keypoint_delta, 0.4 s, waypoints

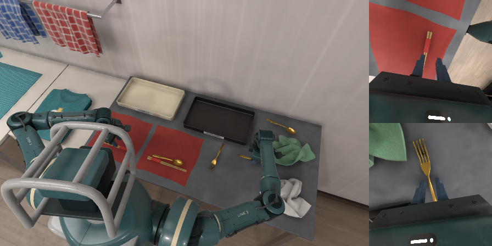R 316 1100 517, 1 100 -1, -38 -1 -93, 25. L -354 1020 581, 0 100 0, -34 0 -94, 28. Base. Camera 1122, -2 83 56, 100 3 0

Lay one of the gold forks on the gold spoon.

R500506500500500500500500500 L500499499500501502500500502 B499500500
